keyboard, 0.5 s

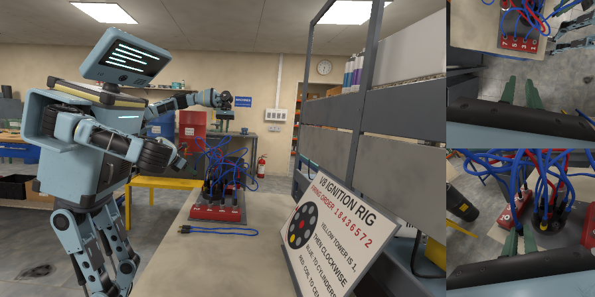R -134 304 1071, 68 59 43, 53 0 -85, 13. L 12 105 1336, -3 96 -26, -99 1 14, 21. Base. Camera 455, 1 16 99, 100 -5 0

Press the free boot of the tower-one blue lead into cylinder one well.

R> d36 f25 w78 i1 e1 l1 x13
